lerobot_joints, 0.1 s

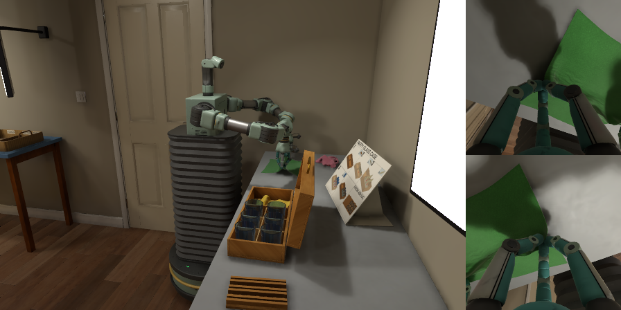R joints 79 9 -92 92 -134 105 20, 465 27 51, -1 0 -100, -87 -49 1, 0, tips 0 -8 146, 3 7 147, -6 5 145. L joints 83 51 -98 107 -127 94 -2, 469 272 49, 0 0 -100, 86 -51 0, 0, tips 0 4 146, 4 -5 147, -10 -7 145. Torso joints 377. Base. Camera 572 -1774 670, -21 93 -29, 98 22 -1
{"right_j1.pos": 78.9, "right_j2.pos": 9.2, "right_j3.pos": -91.6, "right_j4.pos": 91.7, "right_j5.pos": -134.4, "right_j6.pos": 105.5, "right_j7.pos": 20.2, "right_grip.pos": 0, "right_thumb_x.pos": 0.0, "right_thumb_y.pos": -8.1, "right_thumb_z.pos": 146.2, "right_index_x.pos": 2.7, "right_index_y.pos": 7.2, "right_index_z.pos": 146.9, "right_middle_x.pos": -6.4, "right_middle_y.pos": 4.6, "right_middle_z.pos": 144.6, "left_j1.pos": 83.1, "left_j2.pos": 51.0, "left_j3.pos": -97.8, "left_j4.pos": 106.8, "left_j5.pos": -126.7, "left_j6.pos": 94.3, "left_j7.pos": -1.8, "left_grip.pos": 0, "left_thumb_x.pos": 0.0, "left_thumb_y.pos": 4.2, "left_thumb_z.pos": 146.0, "left_index_x.pos": 3.5, "left_index_y.pos": -4.6, "left_index_z.pos": 146.7, "left_middle_x.pos": -10.5, "left_middle_y.pos": -7.0, "left_middle_z.pos": 145.5, "t1.pos": 377.3, "forward.pos": 0.0, "left.pos": 0.0, "turn_left.pos": 0.0}

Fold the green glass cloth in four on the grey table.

{"right_j1.pos": 78.8, "right_j2.pos": 9.5, "right_j3.pos": -91.6, "right_j4.pos": 92.0, "right_j5.pos": -134.4, "right_j6.pos": 105.4, "right_j7.pos": 20.2, "right_grip.pos": 25, "right_thumb_x.pos": 0.0, "right_thumb_y.pos": 20.0, "right_thumb_z.pos": 126.8, "right_index_x.pos": -27.8, "right_index_y.pos": -16.2, "right_index_z.pos": 115.0, "right_middle_x.pos": 22.6, "right_middle_y.pos": -12.8, "right_middle_z.pos": 117.9, "left_j1.pos": 83.1, "left_j2.pos": 51.0, "left_j3.pos": -97.8, "left_j4.pos": 106.8, "left_j5.pos": -126.7, "left_j6.pos": 94.2, "left_j7.pos": -1.9, "left_grip.pos": 27, "left_thumb_x.pos": 0.0, "left_thumb_y.pos": -22.6, "left_thumb_z.pos": 126.5, "left_index_x.pos": -27.6, "left_index_y.pos": 16.0, "left_index_z.pos": 115.3, "left_middle_x.pos": 21.2, "left_middle_y.pos": 12.1, "left_middle_z.pos": 118.6, "t1.pos": 377.3, "forward.pos": -0.1, "left.pos": 0.0, "turn_left.pos": 0.0}
